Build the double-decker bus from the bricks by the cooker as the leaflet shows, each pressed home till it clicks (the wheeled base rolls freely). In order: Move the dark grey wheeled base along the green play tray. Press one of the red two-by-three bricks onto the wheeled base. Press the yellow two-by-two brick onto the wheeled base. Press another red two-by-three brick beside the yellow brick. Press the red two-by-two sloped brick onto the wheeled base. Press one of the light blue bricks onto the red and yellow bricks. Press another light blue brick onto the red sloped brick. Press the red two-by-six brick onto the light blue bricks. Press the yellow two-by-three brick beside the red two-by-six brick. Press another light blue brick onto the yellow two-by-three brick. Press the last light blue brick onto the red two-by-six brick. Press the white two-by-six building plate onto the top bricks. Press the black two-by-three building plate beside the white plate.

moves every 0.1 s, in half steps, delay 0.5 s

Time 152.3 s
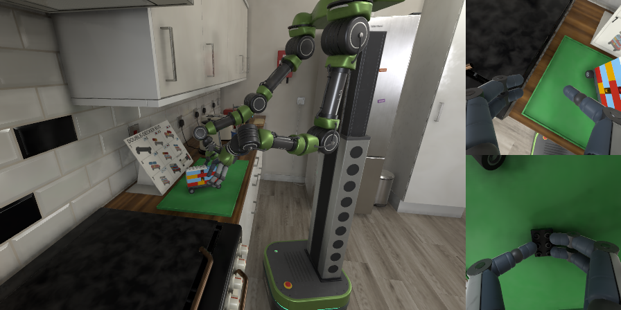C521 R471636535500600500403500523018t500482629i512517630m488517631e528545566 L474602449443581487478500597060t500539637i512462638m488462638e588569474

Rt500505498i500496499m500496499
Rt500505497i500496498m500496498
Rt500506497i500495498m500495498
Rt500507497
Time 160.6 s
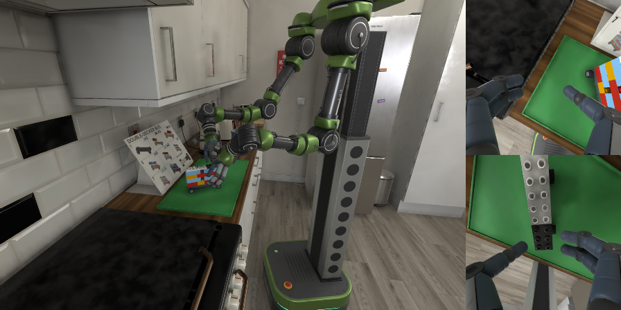C521 R472603500496600493464505593055t500464636i512536638m488536638e543554563 L474602449443581487478500597060t500539637i512462638m488462638e588569474

R533456527479500525500
R523466517484502519500
R516478513490502513500
hold
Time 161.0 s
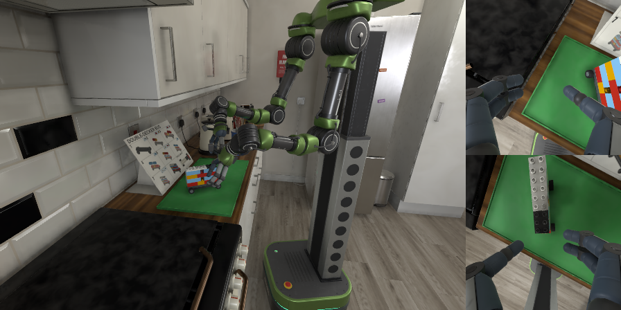C521 R478593505477595479462511592059t500462637i512537639m488538639e559563572 L474602449443581487478500597060t500539637i512462638m488462638e588569474

R505494503
hold
hold
hold
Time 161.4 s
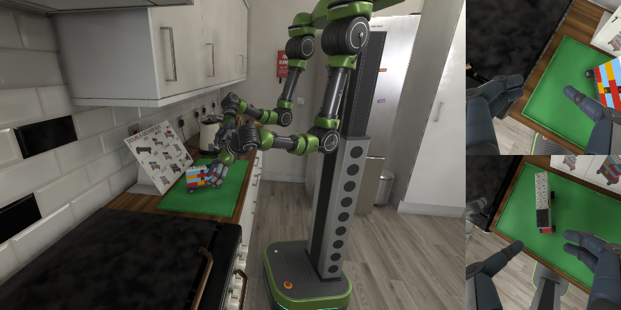C521 R482587508465589470461516591059t500462637i512537639m488538639e568567578 L474602449443581487478500597060t500539637i512462638m488462638e588569474

hold
hold
hold
hold
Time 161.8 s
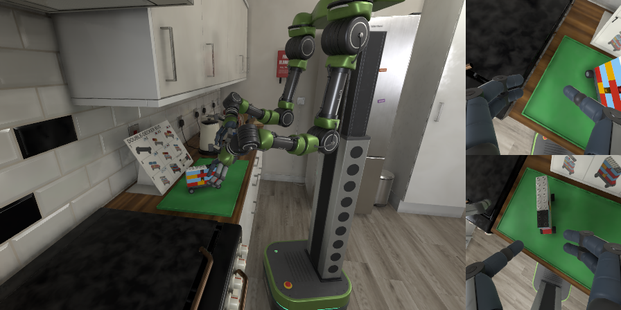C521 R483586508464588469461516591059t500462637i512537639m488538639e569567579 L474602449443581487478500597060t500539637i512462638m488462638e588569474

hold
hold
hold
hold
